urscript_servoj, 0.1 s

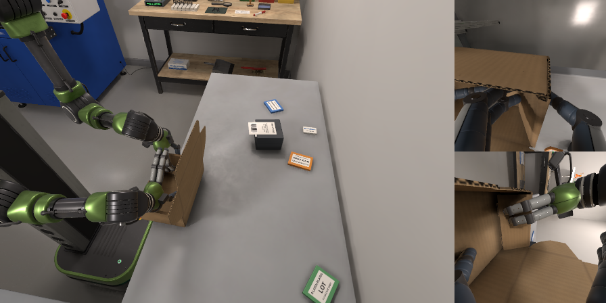R joints -6 5 95 34 -84 -79, 533 21 100, 15 96 -23, -13 25 96, 126, tips 0 -91 135, 12 102 128, -12 102 129. L joints -23 1 107 -36 -99 -72, 510 105 39, 34 -17 -93, 8 99 -15, 34, tips 0 28 144, 12 -25 146, -12 -21 145. Torso joints 682. Base. Camera 803 -412 753, -11 65 -75, 99 17 0
servoj([-0.1060, 0.0880, 1.6648, 0.5922, -1.4616, -1.3848]) # right
rq_move(0) # right
set_thumb([0.000, -0.091, 0.135]) # right
set_index([0.012, 0.102, 0.128]) # right
set_middle([-0.012, 0.102, 0.129]) # right
servoj([-0.4008, 0.0095, 1.8664, -0.6359, -1.7285, -1.2501]) # left
rq_move(186) # left
set_thumb([0.000, 0.028, 0.144]) # left
set_index([0.012, -0.025, 0.146]) # left
set_middle([-0.012, -0.021, 0.145]) # left
set_torso([0.682])
set_base([0.000, 0.000, 0.0000])

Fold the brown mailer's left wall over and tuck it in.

servoj([-0.1024, 0.0876, 1.6333, 0.6174, -1.4441, -1.4024]) # right
set_thumb([0.000, -0.108, 0.118]) # right
set_index([0.012, 0.102, 0.129]) # right
set_middle([-0.012, 0.103, 0.128]) # right
servoj([-0.3940, 0.0091, 1.8599, -0.6330, -1.7192, -1.2514]) # left
rq_move(222) # left
set_thumb([0.000, 0.016, 0.142]) # left
set_index([0.012, -0.016, 0.145]) # left
set_middle([-0.012, -0.015, 0.144]) # left
set_torso([0.681])
set_base([0.000, 0.000, -0.0001])
